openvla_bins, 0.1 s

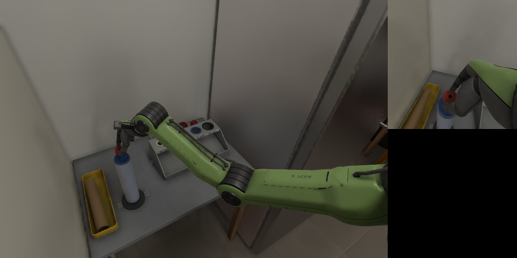R -245 65 713, -40 80 44, -43 -59 69, 15, tips 15 25 124, 15 66 125, 7 44 63, -10 42 56. Base. Camera 813, 2 -77 -64

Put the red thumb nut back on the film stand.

128 129 129 128 128 128 0 128 128 128 128 128 128 128 128 128 128 128 128 128 128 128
